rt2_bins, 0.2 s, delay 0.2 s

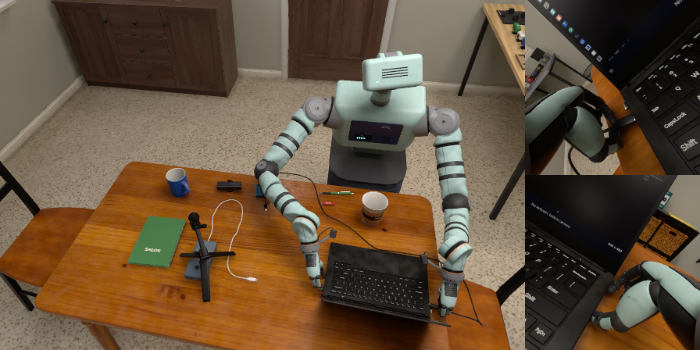R 695 -135 12, 1 34 -94, 100 -2 0, 21, tips 16 16 104, 15 62 105, 5 37 62. L 720 228 4, 0 0 -100, -100 -5 0, 0, tips 12 -32 90, 17 -43 92, 6 -38 52. Base. Camera 1382 -144 1151, -70 -17 -69, -20 98 -4

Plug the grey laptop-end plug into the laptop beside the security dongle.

0 128 128 128 128 128 128 189 126 128 128 128 128 128 128 128 128 125 128 127 128 128 135 255 128 128 128 128 128 128 128 128 128 128 128 128
